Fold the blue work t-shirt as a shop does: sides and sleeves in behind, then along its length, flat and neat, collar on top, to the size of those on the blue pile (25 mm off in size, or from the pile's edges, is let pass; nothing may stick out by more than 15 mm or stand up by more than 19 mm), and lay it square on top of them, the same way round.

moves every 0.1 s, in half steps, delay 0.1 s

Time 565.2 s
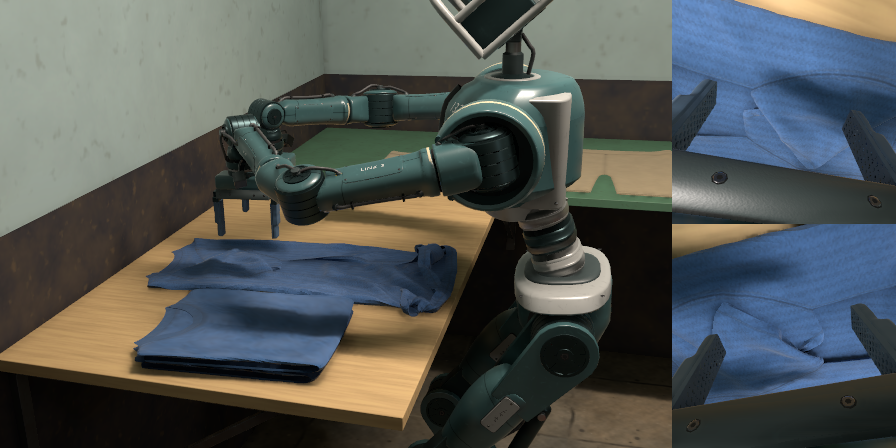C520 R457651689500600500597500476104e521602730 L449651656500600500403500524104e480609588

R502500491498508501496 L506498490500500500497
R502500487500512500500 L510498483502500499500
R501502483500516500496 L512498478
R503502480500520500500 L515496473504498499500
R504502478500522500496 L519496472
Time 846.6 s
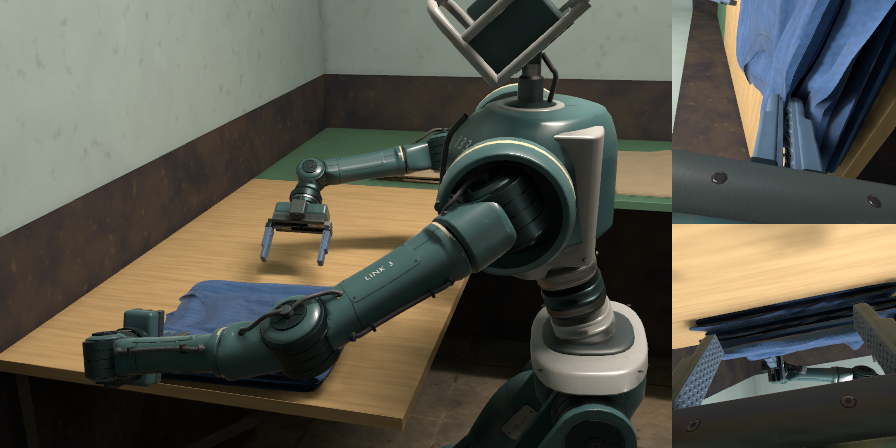C520 R469663644481559422597500476108e555619689 L424661563523534591492594467004e480625487

L499498498500500500490
L498496494
L498494492498500501500
L497494490
L497496490
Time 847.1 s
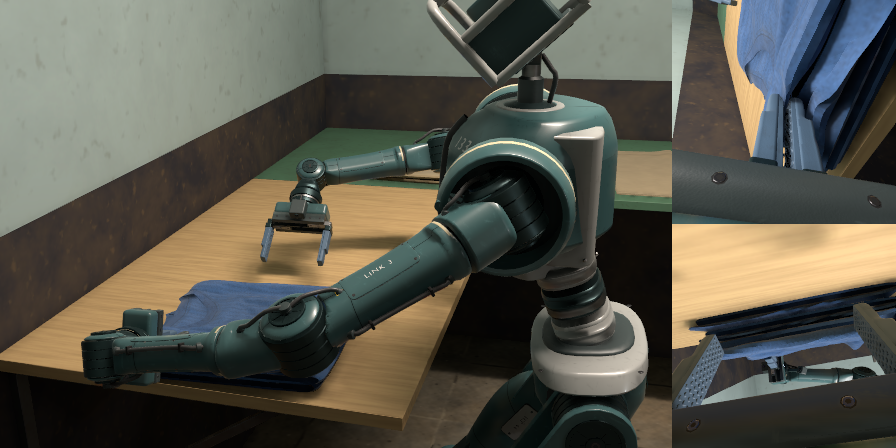C520 R469663644481559422597500476108e555619689 L424661562523534591491594467004e480624486

L497498490
L497500488
L497500488
L497500488
L497500490
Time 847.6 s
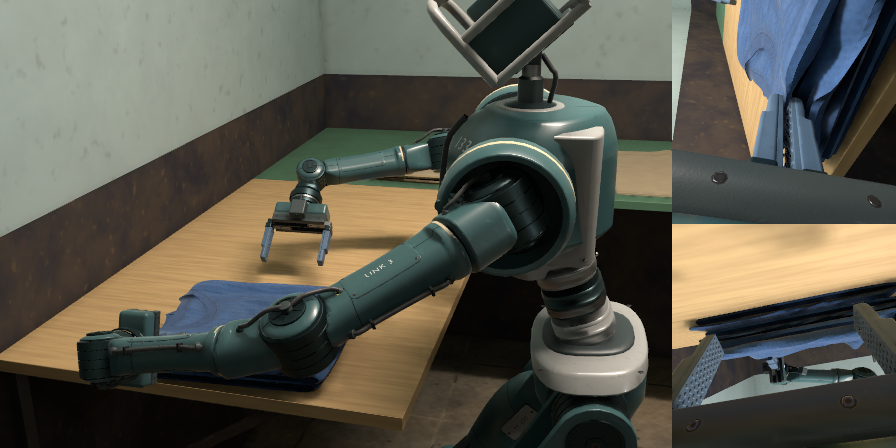C520 R469663644480559422597500476108e555619689 L423660559523534591491594467004e480623485

L497502490
L498502492
L498500494
L499500498
hold
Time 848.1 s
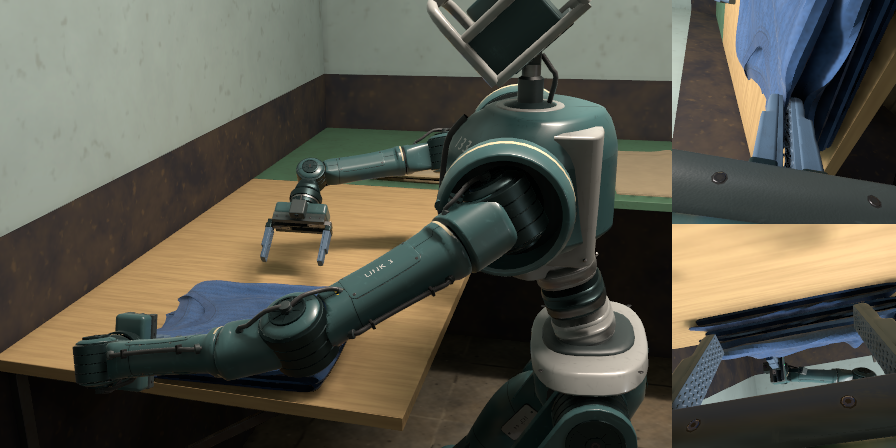C520 R469663644481559422597500476108e555619689 L423660557523534591491594467004e480623485

hold
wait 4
L501500502499498498510
L501498504499498498512
L501496502
L499496502500498500506
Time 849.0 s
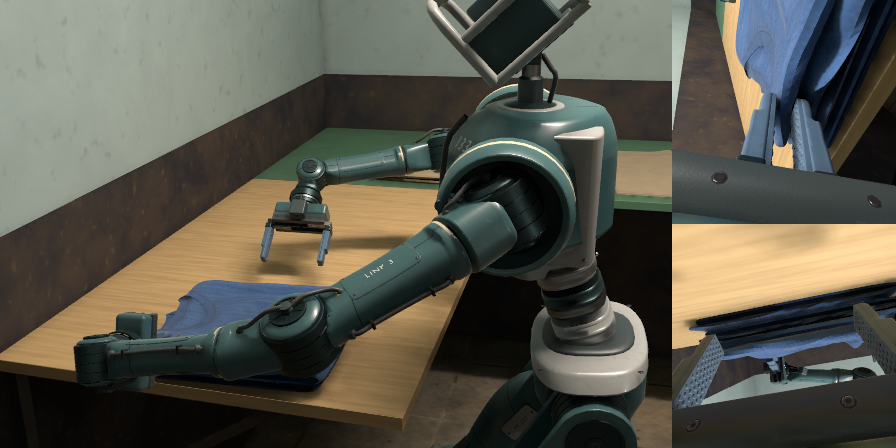C520 R469663644481559422597500476108e555619689 L423660557523534591492594466016e480623485

L499494502
L501496502500500500506
L501494502
L501496502500500500506
L501496502
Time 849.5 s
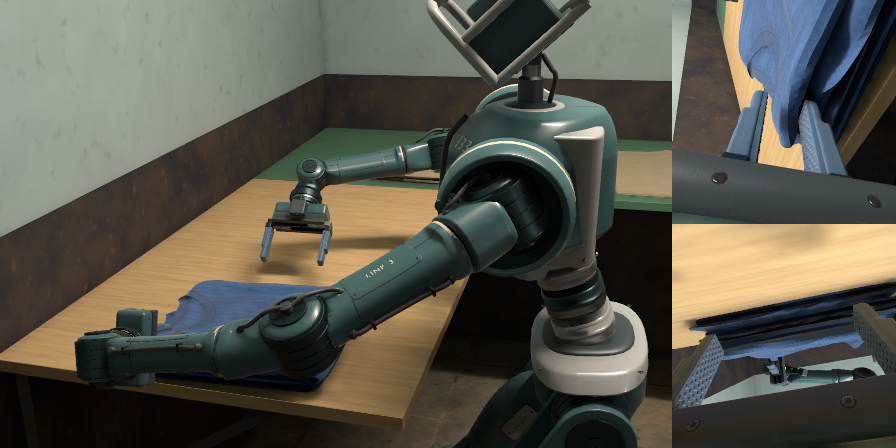C520 R469663644481559422597500476108e555619689 L423659558522534591492594466032e480623484

L500496500
L499496496
L498496492500500500506
L496496485
L495494481500500500504
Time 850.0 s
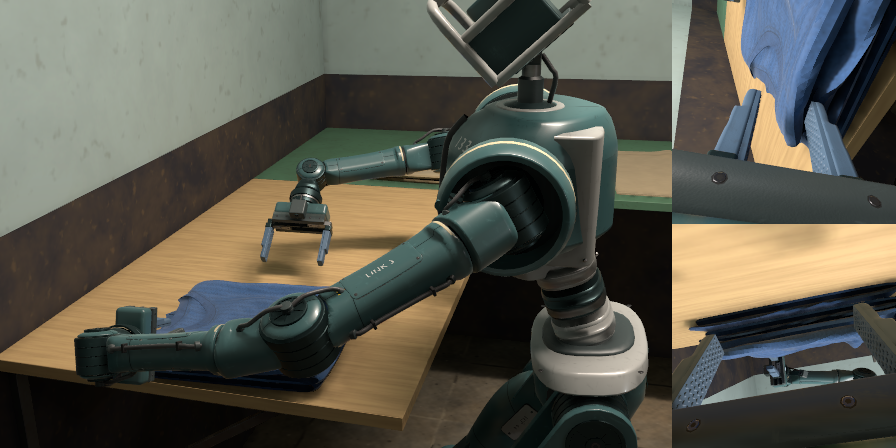C520 R469663644481559422597500476108e555619689 L423658557522534591493594466039e480622483

L498490476
L503486472
L511482470
L517482473
L525484479
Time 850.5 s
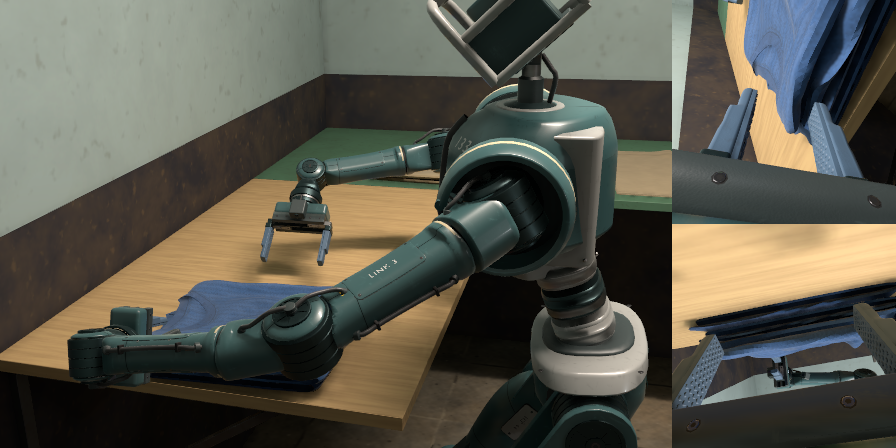C520 R469663644481559422597500476108e555619689 L423654550522535591493594466043e483621476

L533486483500502500503
L536490486e525492456
L537492490e524490458
L537494490
L539496490
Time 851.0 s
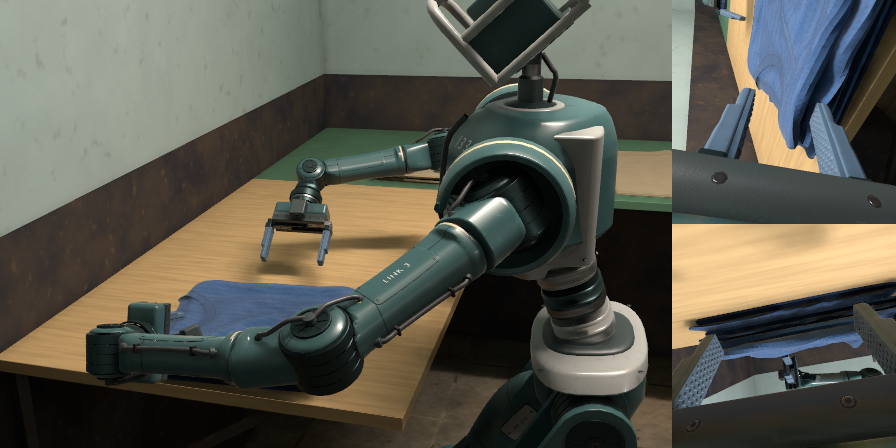C520 R469663644481559422597500476108e555619689 L432651546522535591492594466046e489620465

L539494490
L539496492
L537496492
L537496492
L537496492
